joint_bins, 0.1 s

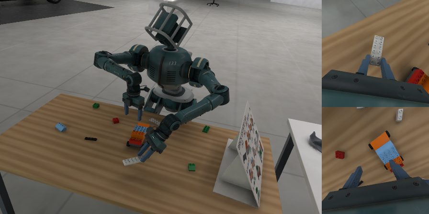R joints 102 12 -95 84 101 -88 -99, 471 2 134, 1 0 -100, 18 98 0, 79. L joints 95 37 -108 72 -74 37 -12, 668 167 76, 49 -42 -76, -65 -76 0, 31. Torso joints 230. Base. Camera 1407 548 828, -80 -33 -50, -42 90 7

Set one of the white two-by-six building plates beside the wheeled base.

129 137 126 129 129 128 152 182 137 141 120 154 114 124 147 0 128 128 128 128
